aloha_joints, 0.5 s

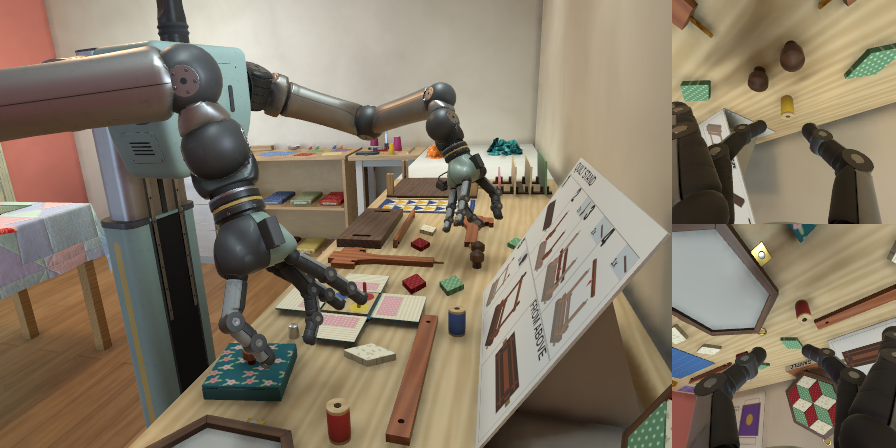R joints 75 73 -73 109 -79 -25 54, 561 -450 135, 41 -17 -90, 38 92 0, 41, tips 0 -30 144, 23 102 129, 0 29 146, -23 102 129. L joints 61 39 -52 86 -71 -28 -8, 698 189 110, 48 -25 -84, 56 82 8, 41, tips 0 30 145, 23 -101 131, 0 -28 147, -23 -101 131. Torso joints 711. Camera 812 -830 397, -41 87 -28, 91 41 -6
[1.066, 0.687, -0.915, 1.509, -1.237, -0.484, -0.146, 0.32, 0.000, 0.030, 0.145, 0.023, -0.101, 0.131, 0.000, -0.028, 0.147, -0.023, -0.101, 0.131, 1.315, 1.272, -1.268, 1.897, -1.385, -0.438, 0.945, 0.32, 0.000, -0.030, 0.144, 0.023, 0.102, 0.129, 0.000, 0.029, 0.146, -0.023, 0.102, 0.129, 0.711]

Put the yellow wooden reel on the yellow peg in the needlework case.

[1.098, 0.516, -0.937, 1.191, -1.156, -0.487, -0.122, 0.32, 0.000, 0.030, 0.145, 0.023, -0.103, 0.129, 0.000, -0.029, 0.147, -0.023, -0.103, 0.129, 1.209, 1.191, -1.280, 1.782, -1.226, -0.432, 1.057, 0.32, 0.000, -0.030, 0.144, 0.023, 0.103, 0.129, 0.000, 0.029, 0.146, -0.023, 0.103, 0.129, 0.711]
